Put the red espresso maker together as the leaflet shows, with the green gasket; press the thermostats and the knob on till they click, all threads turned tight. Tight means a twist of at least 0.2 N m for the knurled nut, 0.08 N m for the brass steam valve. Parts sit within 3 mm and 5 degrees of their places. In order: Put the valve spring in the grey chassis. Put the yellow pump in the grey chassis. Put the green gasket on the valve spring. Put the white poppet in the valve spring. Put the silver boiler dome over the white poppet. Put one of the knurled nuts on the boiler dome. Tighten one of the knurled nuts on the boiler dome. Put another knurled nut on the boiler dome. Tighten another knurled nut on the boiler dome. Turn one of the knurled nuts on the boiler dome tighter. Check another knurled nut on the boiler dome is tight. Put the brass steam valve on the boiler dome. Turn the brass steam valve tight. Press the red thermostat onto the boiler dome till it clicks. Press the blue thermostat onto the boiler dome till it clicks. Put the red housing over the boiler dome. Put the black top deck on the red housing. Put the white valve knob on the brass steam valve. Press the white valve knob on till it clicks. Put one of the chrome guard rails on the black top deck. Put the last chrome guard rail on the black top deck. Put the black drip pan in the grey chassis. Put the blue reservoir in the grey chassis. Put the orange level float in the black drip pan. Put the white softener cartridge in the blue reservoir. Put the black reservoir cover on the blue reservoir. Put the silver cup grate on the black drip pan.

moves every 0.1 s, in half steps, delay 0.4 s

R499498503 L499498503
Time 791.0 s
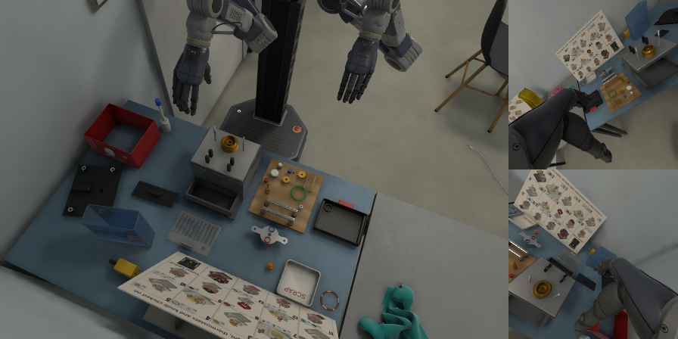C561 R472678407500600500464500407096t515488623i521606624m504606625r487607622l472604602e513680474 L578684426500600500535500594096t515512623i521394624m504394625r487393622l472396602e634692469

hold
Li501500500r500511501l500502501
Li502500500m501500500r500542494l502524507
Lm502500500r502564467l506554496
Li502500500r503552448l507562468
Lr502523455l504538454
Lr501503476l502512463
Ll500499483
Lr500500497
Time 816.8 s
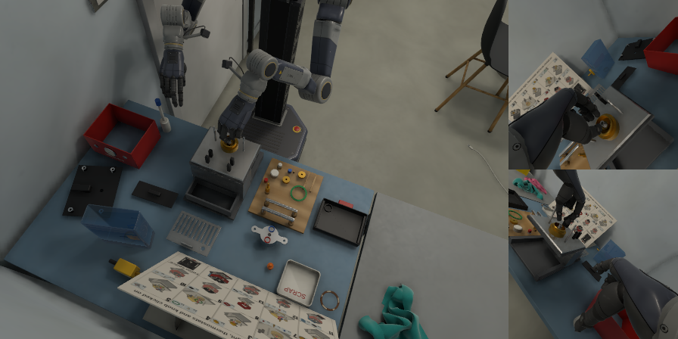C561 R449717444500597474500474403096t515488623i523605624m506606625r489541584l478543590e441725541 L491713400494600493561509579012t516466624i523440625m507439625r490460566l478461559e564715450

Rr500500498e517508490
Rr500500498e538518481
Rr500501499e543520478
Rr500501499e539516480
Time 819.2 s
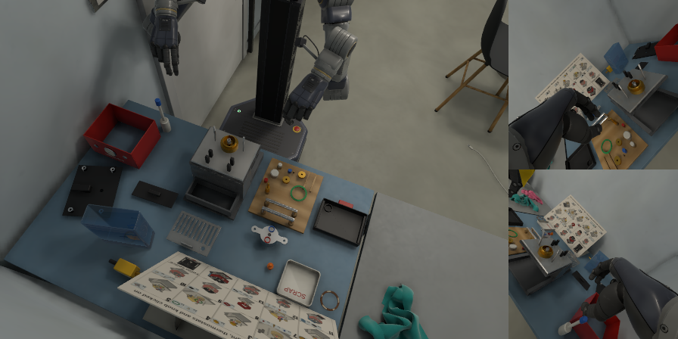C561 R449687444500597474500474403031t516526623i523571624m506573624r490540564l479539558e424709516 L544695403485597482562523575012t516466624i523440625m507439625r490460566l478461559e586721459

hold
hold
hold
hold
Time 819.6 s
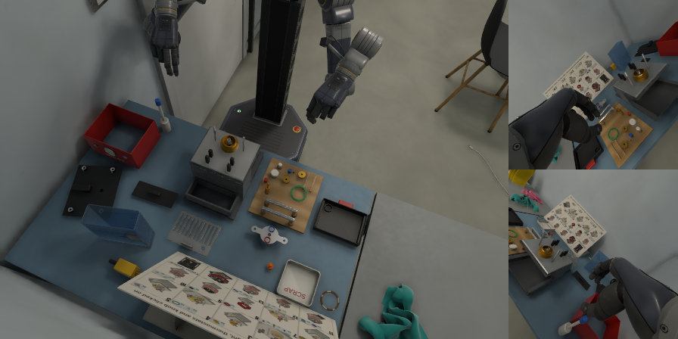C561 R449687444500597474500474403050t515515625i523579626m507579625r490540566l479539560e424709516 L555695404483597480563526573012t516466624i523440625m507439625r490460566l478461559e588722461

R502494503 L501494502
R501480502e499482498 L501480502e503482498
R501464502e500466500 L499464503e503464501
R499454503e499456498 L501454502e502456499
R500452504e497454495 L501452502e501454493
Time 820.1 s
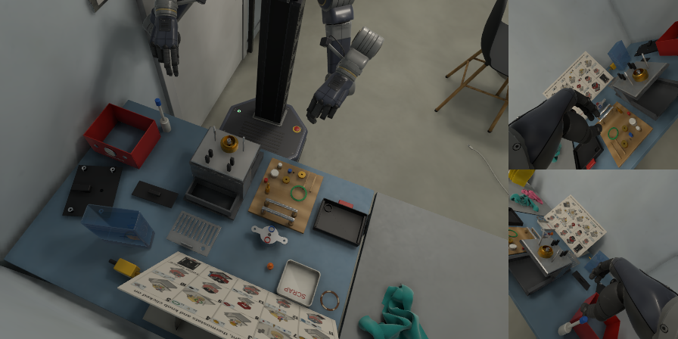C561 R449687444500597474500474403050t515515625i523579626m507579625r490540566l479539560e423709516 L555695404483597481563526573012t516466624i523440625m507439625r490460566l478461559e588721461

R501454502e497456495 L501454502e501456493
R501462502e501464502 L499462503e499462503
R501478502e508478509 L501480502e498476513
R499494503
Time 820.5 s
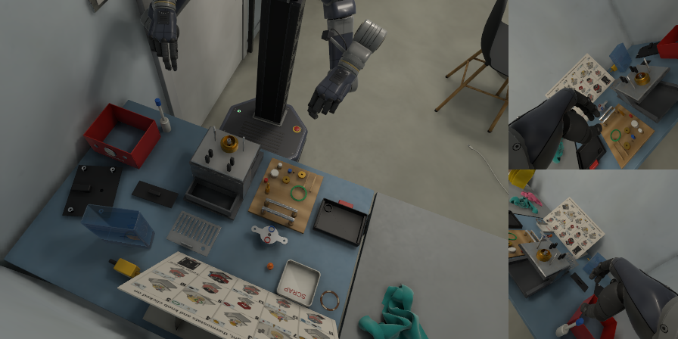C561 R449679444500597474500474403050t515515625i523579626m507579625r490540566l479539560e423700515 L555687404483597481563526573012t516466624i523440625m507439625r490460566l478461559e589712460

hold
L499498503
hold
hold
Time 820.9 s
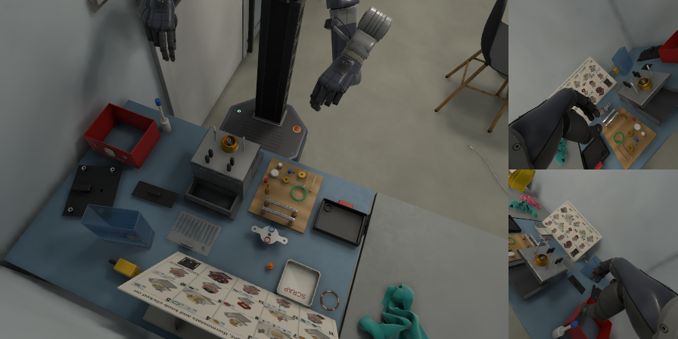C561 R449672444500597474500474403050t515515625i523579626m507579625r490540566l479539560e424694516 L555680404483597481563526573012t516466624i523440625m507439625r490460566l478461559e588707461

B502500504
R502498503 B509499513
B518497525
B526496538
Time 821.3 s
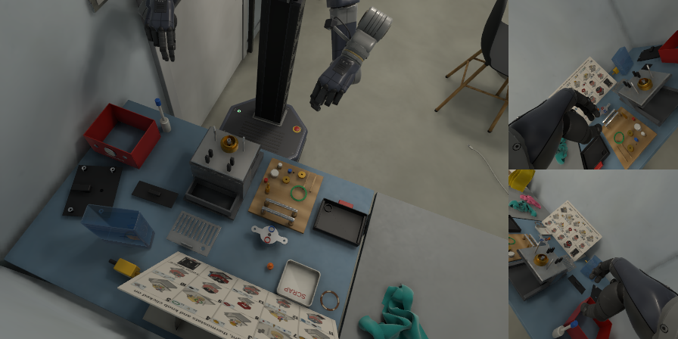C561 R449673444500597474500474403050t515515625i523579626m507579625r490540566l479539560e424695516 L555680404483597481563525573012t516466624i523440625m507439625r490460566l478461559e589707461

B533495549
B539495557
B544495565
B548495570
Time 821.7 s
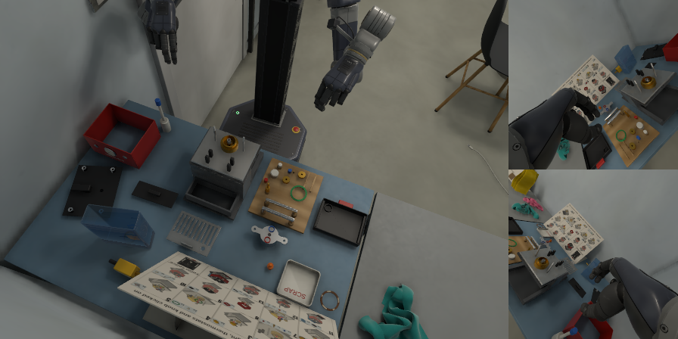C561 R453672432501597474507474404050t515515625i523579626m507579625r490540566l479539560e422695502 L561680400485597479557526578012t516466624i523440625m507439625r490460566l478461559e590707459

B550495573
B550495574
B549494573
B546494569
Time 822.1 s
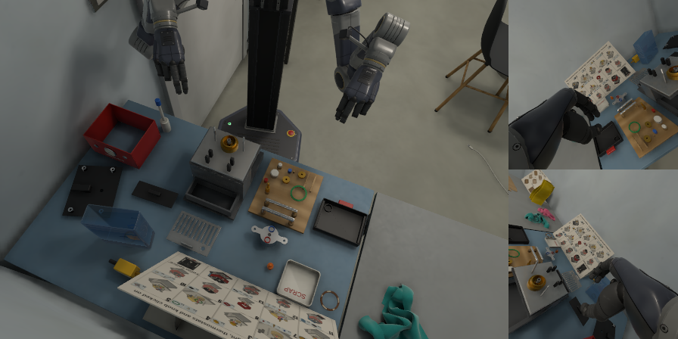C561 R466673401507597475525474407050t515515625i523579626m507579625r490540566l479539560e422695463 L578680391489597477541526588012t516466624i523440625m507439625r490460566l478461559e596707455

B542495562
L501498506 B537496554
B530496545
B523497534
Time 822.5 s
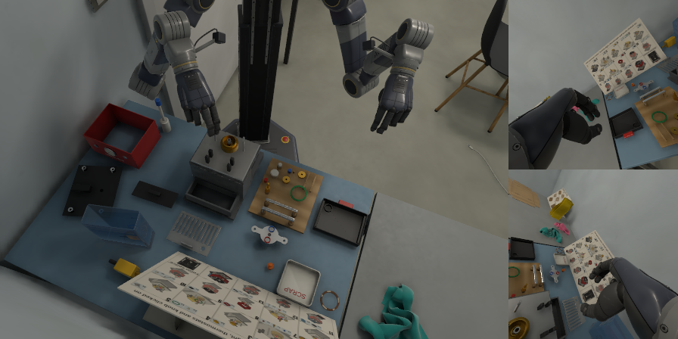C561 R486673372511597477544475414050t515515625i523579626m507579625r490540566l479539560e432694421 L598680385494597475523525594012t516466624i523440625m507439625r490460566l478461559e603707451

B515498522
B506499509
hold
hold
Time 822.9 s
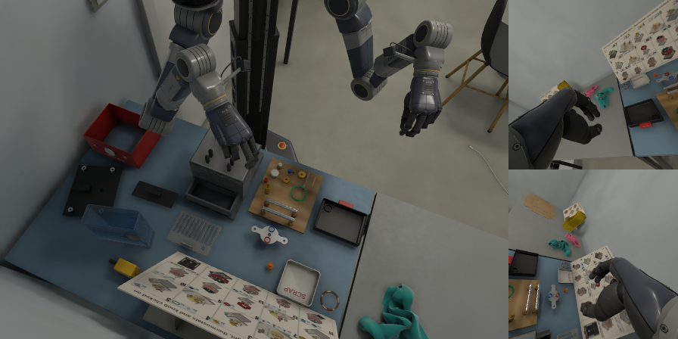C561 R506673353515597479557475422050t515515625i523579626m507579625r490540566l479539560e443694395 L614680383498597475508525596012t516466624i523440625m507439625r490460566l478461559e608707450

hold
hold
hold
hold
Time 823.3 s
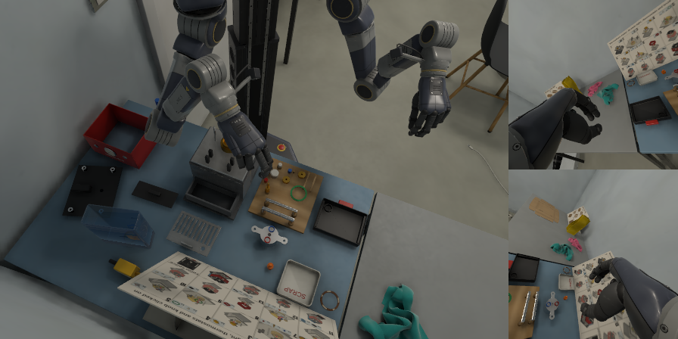C561 R509672352515597479559474423050t515515625i523579626m507579625r490540566l479539560e445694393 L617680384499597474505526596012t516466624i523440625m507439625r490460566l478461559e609707450

hold
hold
R473508490504508502500
R447518475507516505500
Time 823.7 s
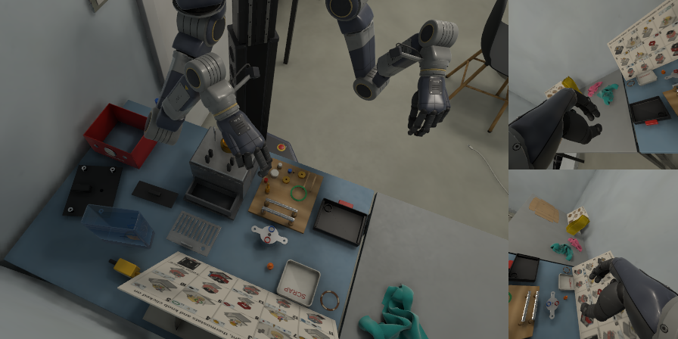C561 R509673351515597480559474423050t515515625i523579626m507579625r490540566l479539560e445695393 L617680383499597475505525597012t516466624i523440625m507439625r490460566l478461559e609707450

R425524465510522506500
R412528458510528506500
R406530457510530506500
R407530458511528507500e477500520
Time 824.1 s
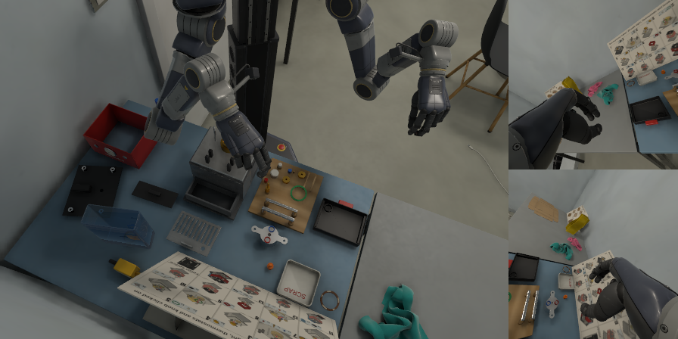C561 R505674349513597481556477420050t515515625i523579626m507579625r490540566l479539560e443695394 L617680384499597474505526597012t516466624i523440625m507439625r490460566l478461559e609707450

R409530457513528506500e476494514
R408530456512528505500e480494509
R408528456514528504500e482492505
R409528457514530504500e483488503
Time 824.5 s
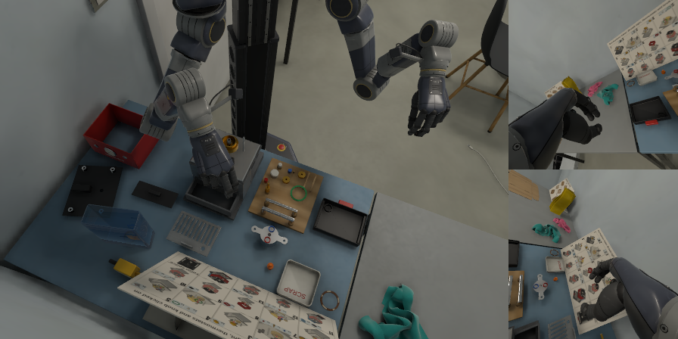C561 R483682338505599489536488408050t515515625i523579626m507579625r490540566l479539560e439697400 L617680384499597474505526597012t516466624i523440625m507439625r490460566l478461559e609707450

R407530458511530503500e484486500
R407530458513528502500
R406530457513528502500
R408530456512528500500
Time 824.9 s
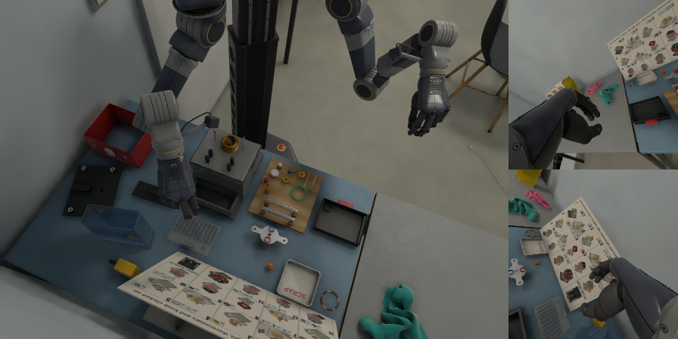C561 R462689328501600499515499401050t515515625i523579626m507579625r490540566l479539560e434694401 L617680384499597474505526597012t516466624i523440625m507439625r490460566l478461559e609707450

R411534456512528500500
R413542460512528500500
R419554463512528498500e493476483
R429566464512530498500e496478481
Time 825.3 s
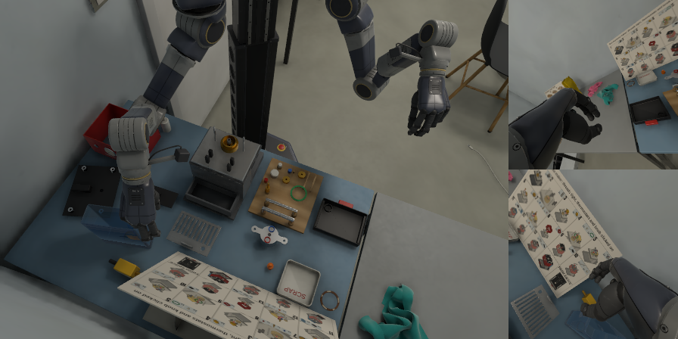C561 R444695320501600508496508400050t515515625i523579626m507579625r490540566l479539560e431690399 L617680384499597474505526597012t516466624i523440625m507439625r490460566l478461559e609707450

R442580471511530499500
R456592479510528497500 L501500502
R472600486509524495500
R486602492507520496500
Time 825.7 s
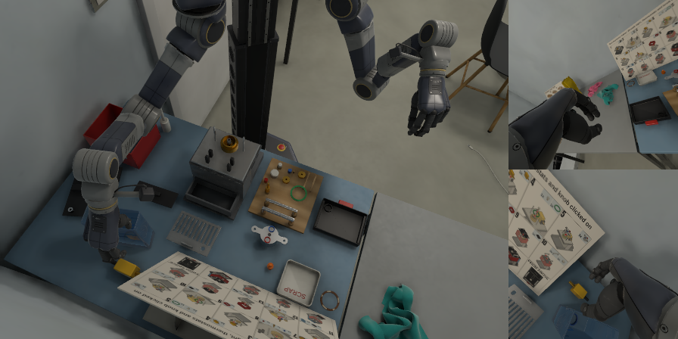C561 R423708310506598520472521406050t515515625i523579626m507580625r490540566l479539560e430685395 L617680384499597474505526597012t516466624i523440625m507439625r490460566l478461559e609707450

R495596496502512499500
R500584500
R504558502498500501500
R504532502
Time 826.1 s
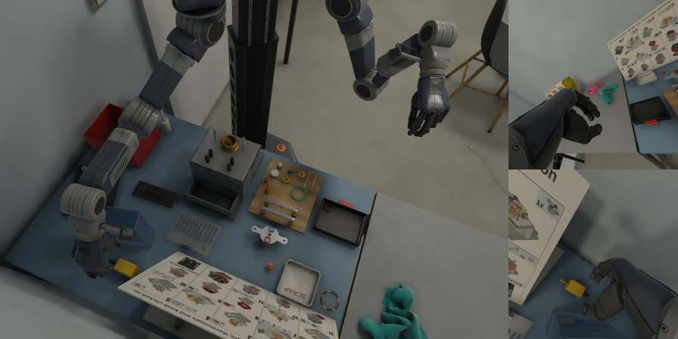C561 R416727307513596526458529414050t515515625i523579626m507580625r490540566l479539560e433685392 L617680383499597474505526597012t516466624i523440625m507439625r490460566l478461559e609707450

R503512501
hold
R501498502
hold
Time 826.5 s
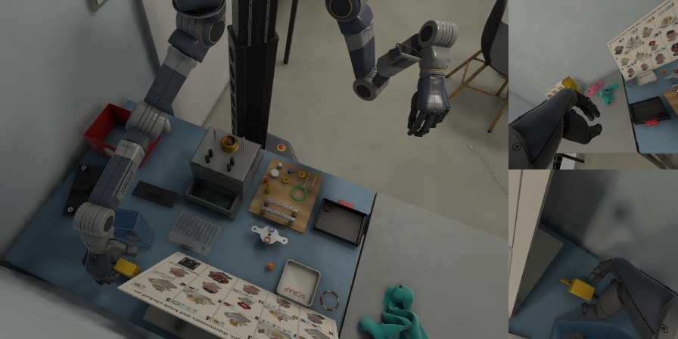C561 R415743306514595526455530416050t515515625i523579626m507580625r490540566l479539560e436688392 L617680384499597475505526597012t516466624i523440625m507439625r490460566l478461559e609707450

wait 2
R501508502500494500500
R499520503501488502500
R499532503501488502500
R501538502500492500500
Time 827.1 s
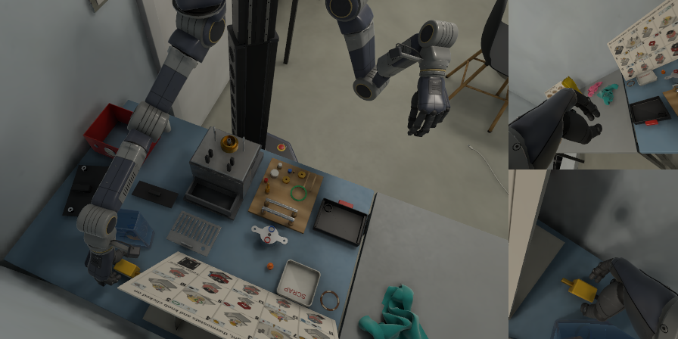C561 R415745306514596526455529416050t515515625i523579626m507580625r490540566l479539560e436688392 L617680384499597475505526597012t516466624i523440625m507439625r490460566l478461559e609707450

R502534503
R500524504
R501512502
R501502502
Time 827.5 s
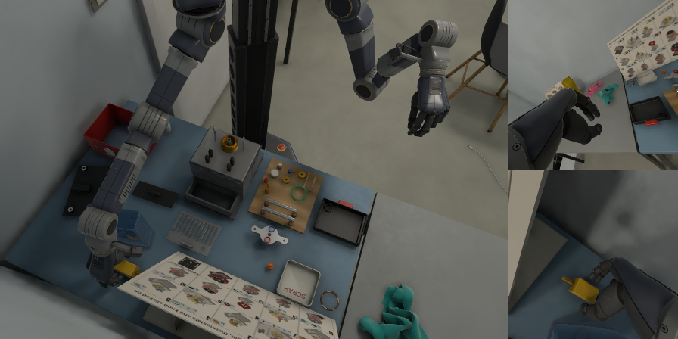C561 R415752306512595528462530413050t515515625i523579626m507580625r490540566l479539560e437688391 L617680384499597475505526597012t516466624i523440625m507439625r490460566l478461559e609707450

hold
hold
hold
Rt500506500i500495500m500495500
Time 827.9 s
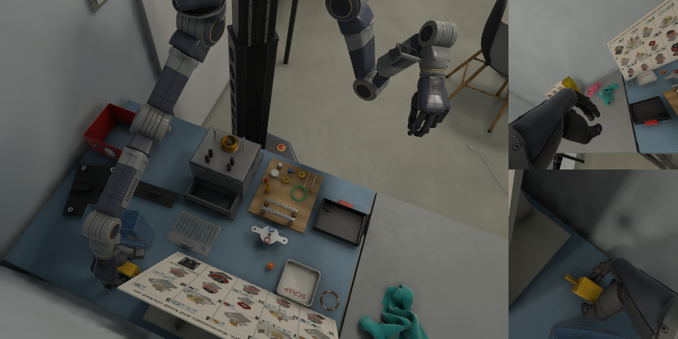C561 R415755307512595527462530413050t515515625i523579626m507580625r490540566l479539560e438688391 L617680384499597475505526597012t516466624i523440625m507439625r490460566l478461559e609707450

hold
Ri500494500m500495500
Rt500505500i500494500m500495500
Rt500505500i500494500m500495500
Rt500500499i500493500m500495500
Rt500504499i500496499m500499500
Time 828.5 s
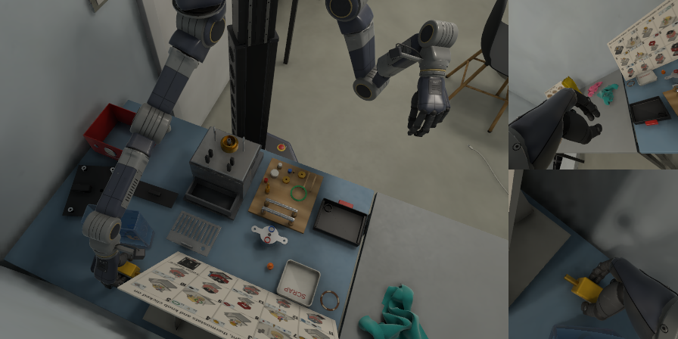C561 R415755307511596527462530413041t515519625i523575626m506575625r490540566l479539560e438688391 L617680384499597475505526597012t516466624i523440625m507439625r490460566l478461559e609707450

Rt501513497i499493498m500496498r500500498l500501498
Rt502523495i499491497m499493497r500500497l501500497
Rt502525494i499490497m499491497l501500497
Rt502523494i499489497r500500497l501500497
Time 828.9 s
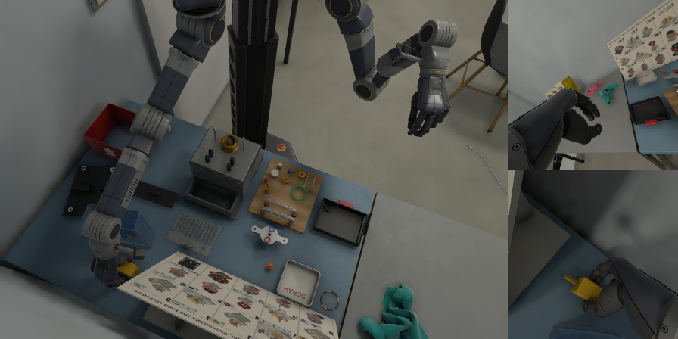C561 R415755306511596527462530413036t515519625i524570626m507571626r490540566l479539560e438688391 L617680383499597475505525597012t516466624i523440625m507439625r490460566l478461559e609707450

Ri499488497r500500497
Rl500500498
Rr500500497l500500498
hold
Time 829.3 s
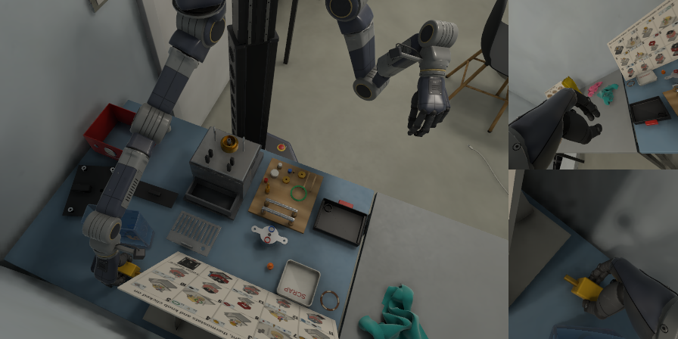C561 R415755307511596527462530413033t515523624i524570625m506571625r490540563l479539557e438688391 L617680384499597474505526597012t516466624i523440625m507439625r490460566l478461559e609707450

Rr500501497l500501498
hold
hold
R501496502r499501498l500501498
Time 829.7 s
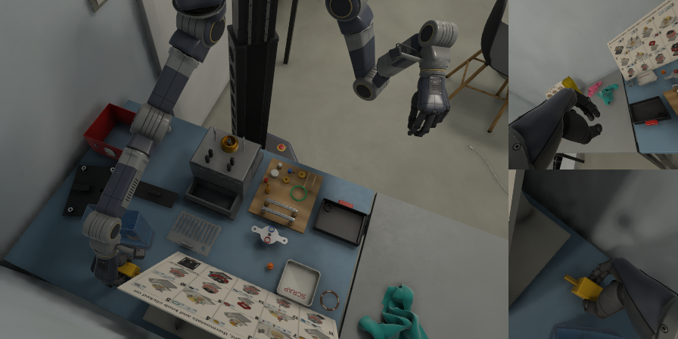C561 R415755307511596527462530413033t515523624i524570625m506571625r490540560l479539554e438688391 L617680384499597475505526597012t516466624i523440625m507439625r490460566l478461559e609707450

hold
hold
R501494502r500502499l500501499e496492498 L501496502
R501486502e496482498 L502488503e500488500
R501472502e499472498 L500476504e500476500
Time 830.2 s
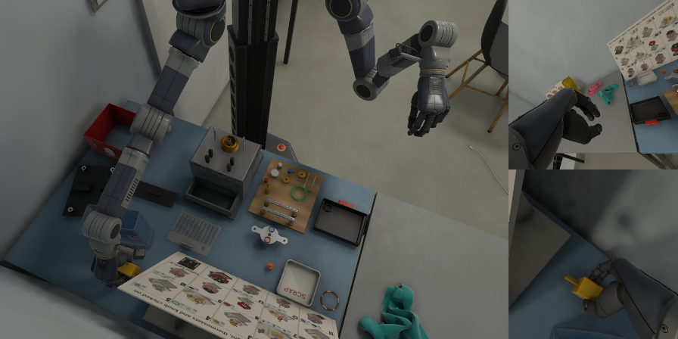C561 R415755307511596527462530413033t515523624i524570625m506571625r490541556l478541551e438688391 L617680383499597475505525597012t516466624i523440625m507439625r490460566l478461559e609707450

R501458502e501464497 L500464504e502464499
R501446502e499460498 L502454503e506456494
R502444503e497458499 L502452503e507454492
R500452504e499458498 L502456503e502458496
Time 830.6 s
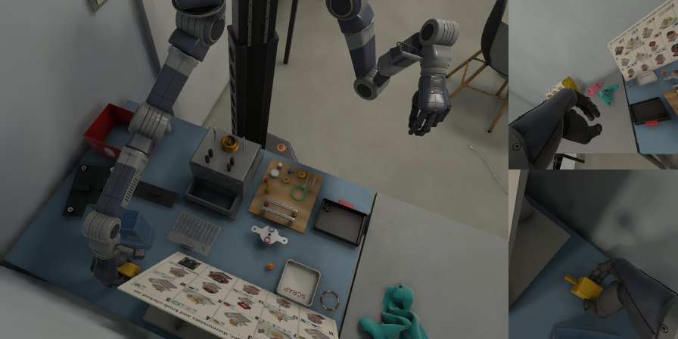C561 R415752306511595527462530413033t515523624i524571626m506571625r490543556l478542550e437685391 L616676383499597475505525597012t516466624i523440625m507439625r490460566l478461559e609704450

R501458502e502458496 L502460503e500460500
R501456502e502458496 L502462503e500462500
R501456502e501460497 L502464503e498462501
R502458503e501460497 L502462503e499462498
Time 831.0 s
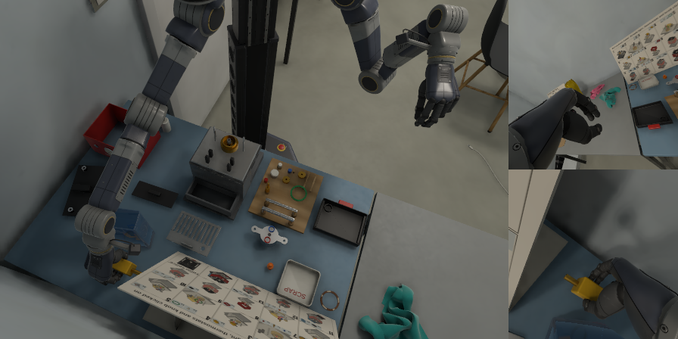C561 R415742306511596527462530413033t515523624i524571626m506571625r490543556l478542550e437677391 L617667383499597475505526597012t516466624i523440625m507439625r490460566l478461559e610695449

R502456503e501460497 L502460503e499460498
R501456502e501458497 L502460503e500460500
R501456502e501458497 L502462503e500462500
R502458503i498487497m500490497e501460497 L502462503e500462500
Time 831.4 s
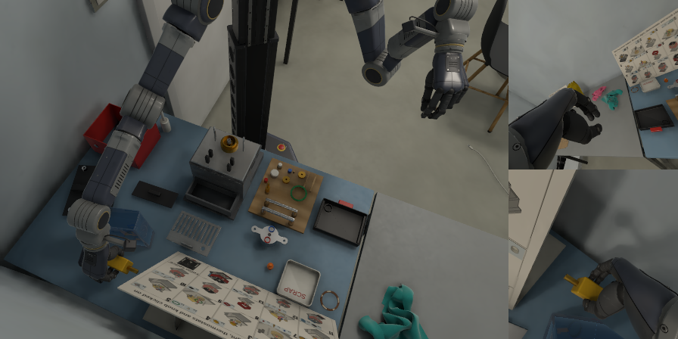C561 R415733306511596527462530413033t515523624i524571626m506571625r490543556l478542550e437668391 L617657383499597475505525597012t516466624i523440625m507439625r490460566l478461559e610686449

R502458503e501460497 L502462503e500462500
R502460503e502460496 L500464504e498462501
R501458502e502458496 L500464504e497462499
R501460502e502458496 L503464505e496464500
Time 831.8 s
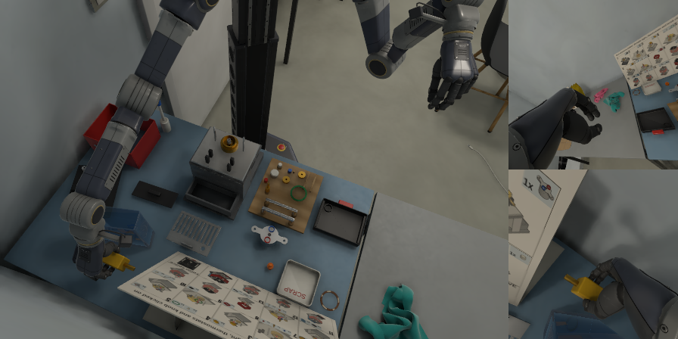C561 R415725306511596527462530413033t515523624i524571626m506571625r490543556l478542550e437660391 L617650383499597475505525597012t516466624i523440625m507439625r490460566l478461559e611677448

R501468502e504458495 L502472503e490468506
R502480503e504472495 L502486503e492480507
hold
R502496503
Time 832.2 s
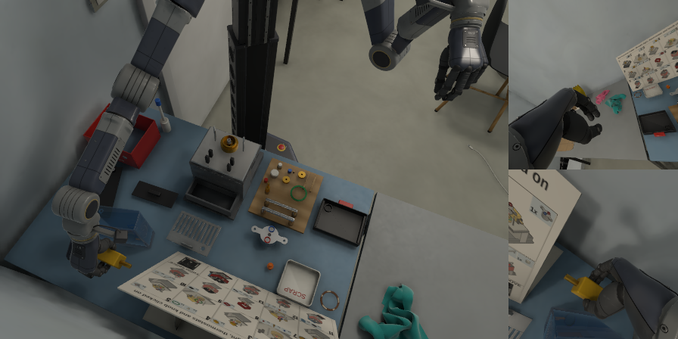C561 R415716306511596527462529412033t515524624i523571626m506571625r490543556l478542550e437651391 L617641383499597475505525597012t516466624i523440625m507439625r490460566l478461559e610669449

hold
hold
hold
R501466506
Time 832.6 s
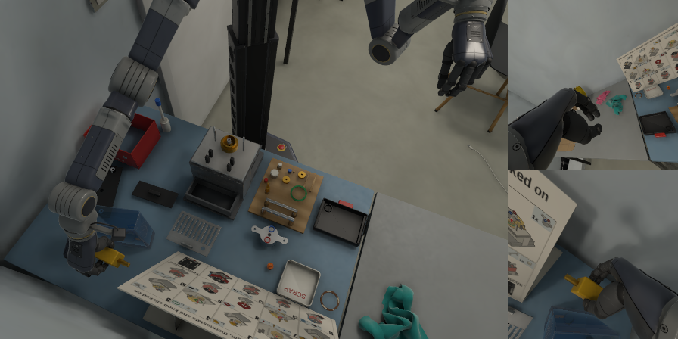C561 R415715306512595527462530413033t515524624i523571626m506571625r490543556l478542550e437648391 L617640383499597475505525597012t516466624i523440625m507439625r490460566l478461559e609667450

R505442509500498500500
R511440515500484500500
R518450520500470500500
R522460522500464500500
R524466526500462500500
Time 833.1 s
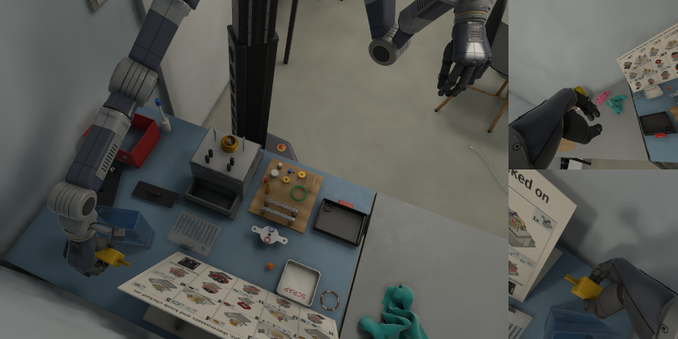C561 R415711306511596527462529412033t515524624i523571626m506571625r490543556l478542550e436648393 L617640383499597475505525597012t516466624i523440625m507439625r490460566l478461559e609667450

R528474530500464500500
R529478532500464500500t502520495m500489496
R530482533500462500500
R531486535502464499500
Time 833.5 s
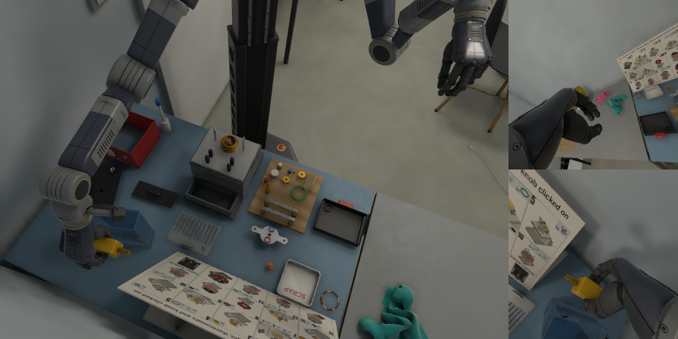C561 R419702310505596529482529406033t515524624i523571626m506571625r490543556l478542550e434651397 L617640383499597475505525597012t516466624i523440625m507439625r490460566l478461559e609667450

R531490535502464499500
R531492535500464500500e495508519
R531496535500464500500
R531496535500464500500
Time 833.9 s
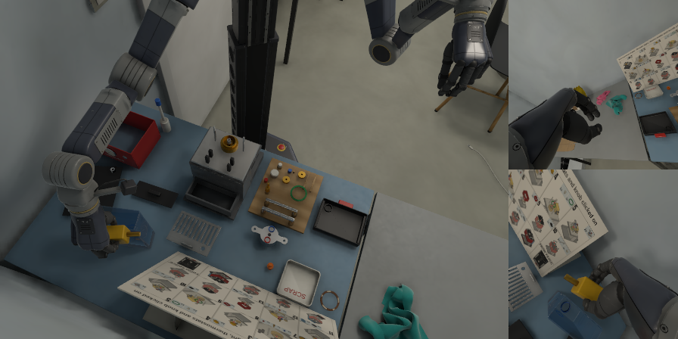C561 R425698317496596529510529405033t515523624i523571626m507571625r490543556l478542550e434655403 L617640383499597475505525597012t516466624i523440625m507439625r490460566l478461559e609667450

R531496535502462499500
R531498535502462499500
R531498535500464500500
R532498537500464500500
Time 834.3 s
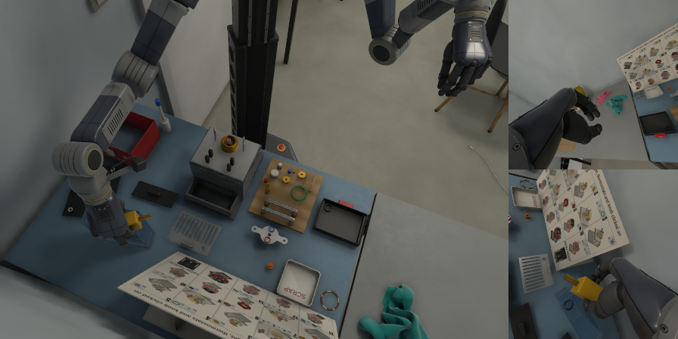C561 R431697324488596527536529411033t515523624i523571626m507571625r490543556l478542550e434658408 L617640383499597475505525597012t516466624i523440625m507439625r490460566l478461559e609667450

R532498537502464499500
R531498535502464499500
R531498535500464500500
R530498536500464500500
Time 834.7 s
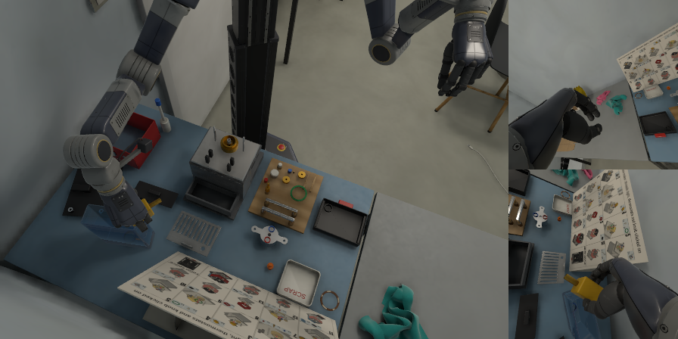C561 R439698332480596521562530428033t515523624i523571626m507571625r490543556l478542550e435661412 L617640383499597475505525597012t516466624i523440625m507439625r490460566l478461559e609667450

R530500536500464500500
R530500536500464500500
R532498537502464499500e497504511
R532498537502464499500
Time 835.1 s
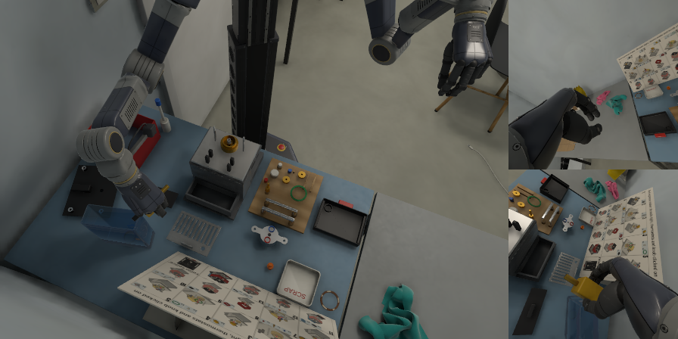C561 R444698339475596516578530445033t515523624i523571626m507571625r490543556l478542550e436664415 L617640383499597475505525597012t516466624i523440625m507439625r490460566l478461559e609667450

R530498536500462500500
R530498536500462500500
R528500537500464500500
R530500536500464500500
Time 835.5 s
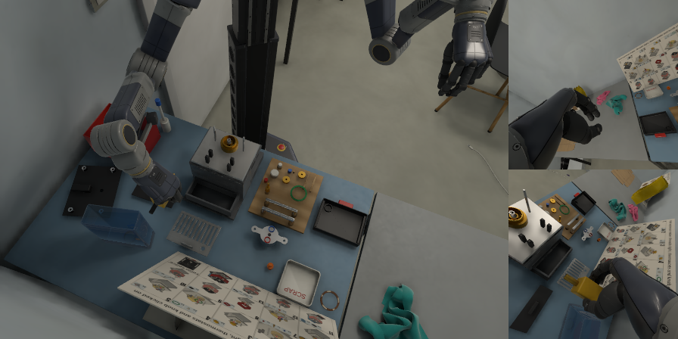C561 R451699346472595509591530470033t515523624i523571626m507571625r490543556l478542550e437665419 L617640383499597475505525597012t516466624i523440625m507439625r490460566l478461559e609667450

R530498536502464499500
R530498536502464499500
R528500537500464500500
R528500537501464502500e491496508
